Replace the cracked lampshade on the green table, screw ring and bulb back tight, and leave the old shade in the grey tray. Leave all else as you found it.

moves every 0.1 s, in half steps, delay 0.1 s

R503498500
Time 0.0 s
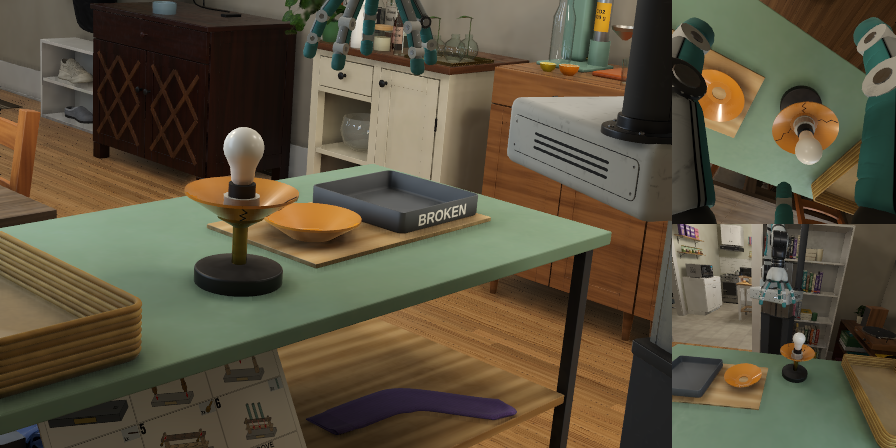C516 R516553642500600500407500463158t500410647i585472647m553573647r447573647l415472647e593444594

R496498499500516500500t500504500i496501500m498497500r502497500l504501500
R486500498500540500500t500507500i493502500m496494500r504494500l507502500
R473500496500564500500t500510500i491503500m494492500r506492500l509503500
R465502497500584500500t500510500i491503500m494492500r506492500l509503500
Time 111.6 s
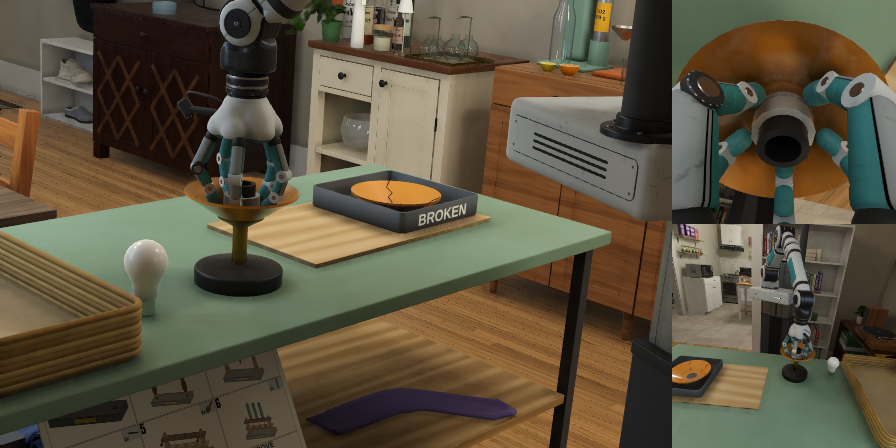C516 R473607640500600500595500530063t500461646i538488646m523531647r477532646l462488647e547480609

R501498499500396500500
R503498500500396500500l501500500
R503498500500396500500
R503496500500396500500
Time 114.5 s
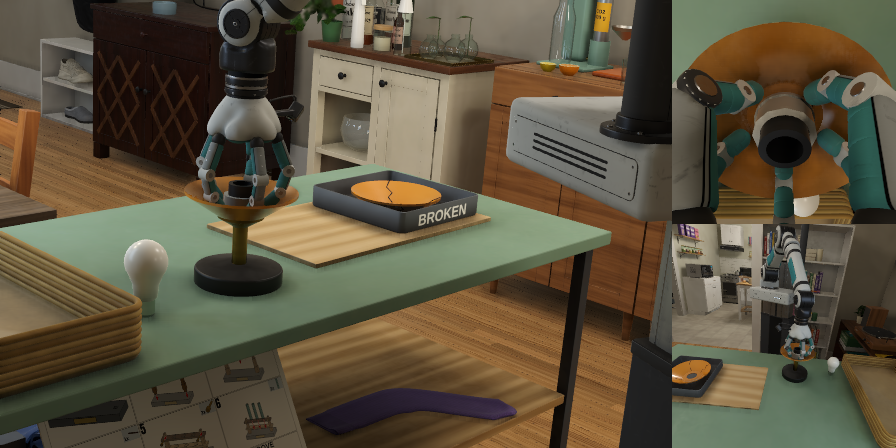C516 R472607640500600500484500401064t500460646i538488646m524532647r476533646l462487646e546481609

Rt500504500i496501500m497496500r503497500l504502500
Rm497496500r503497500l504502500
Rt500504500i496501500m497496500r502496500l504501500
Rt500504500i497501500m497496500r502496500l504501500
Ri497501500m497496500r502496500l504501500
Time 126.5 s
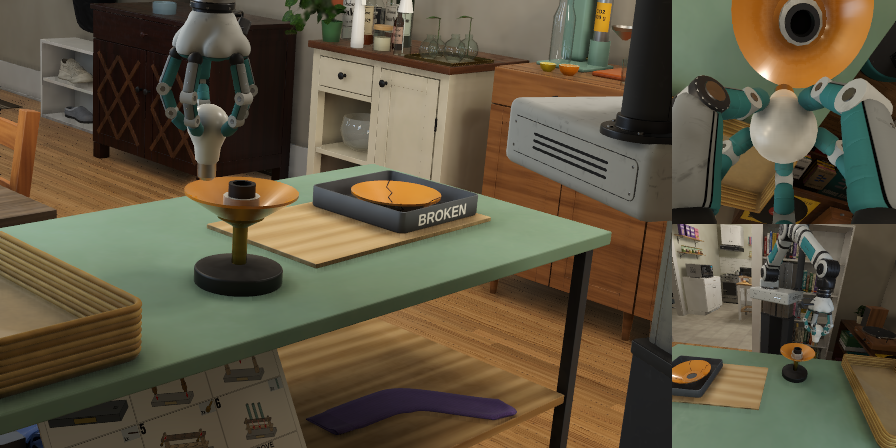C516 R462576626500600500535500406051t500467646i531490646m520527646r480528646l468489646e551471598

R550494567500412500500
R541508553500430500500
R525524529501456499500
R512524511503476500500
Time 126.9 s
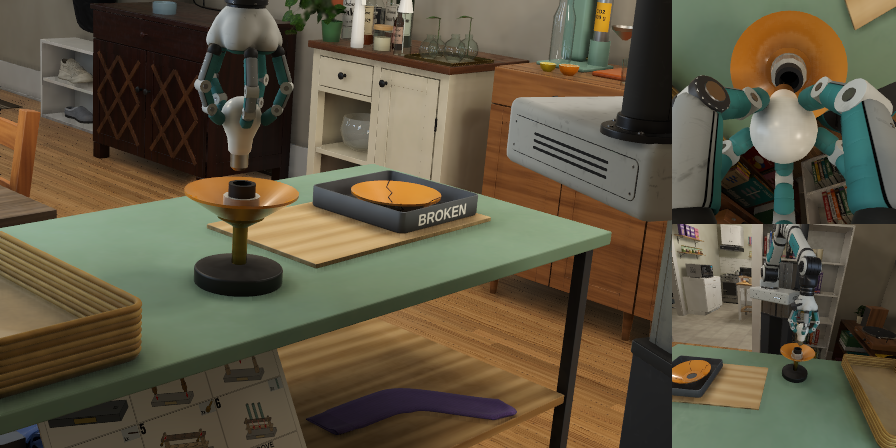C516 R472577639500600499580500441051t500467646i531490646m520527646r480528646l468489646e556467604

hold
hold
R504498498
R504504498
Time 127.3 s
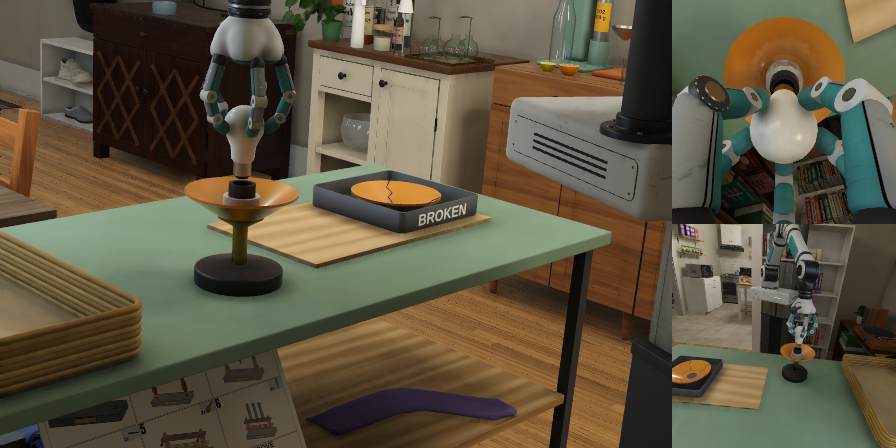C516 R472579640500600500584500446051t500467646i531490646m520527646r480528646l468489646e555468605

R503508500
R503510500
R503508500
hold
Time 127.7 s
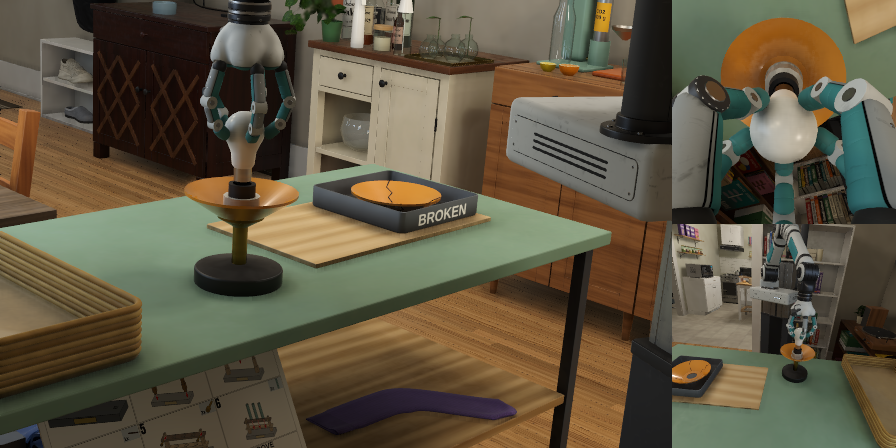C516 R472582640500600500584500446051t500467646i531490646m520527646r480528646l468489646e555469605

hold
hold
R501508499
R501516499500502500500
R503514497500510500500r509485493l517505493
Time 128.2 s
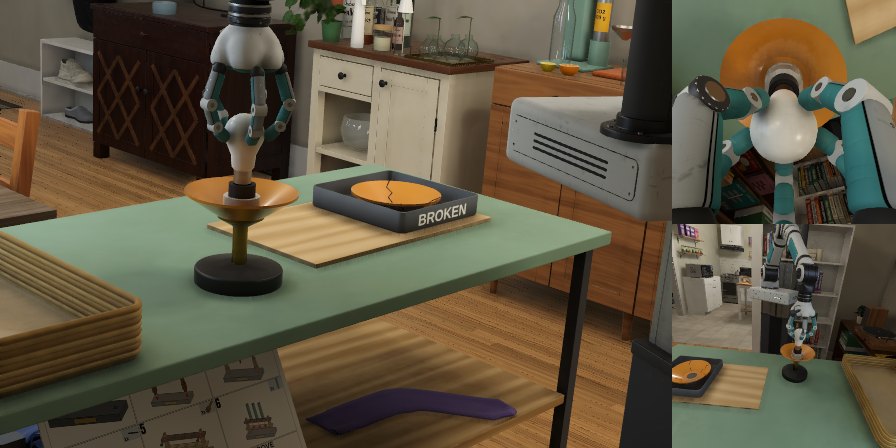C516 R472583640500600500584500446051t500467646i531490646m520527646r480528646l468489646e554469605

R504506498499524501500
R504502498499540501500
R501502499500558500500
R503502497500578500500
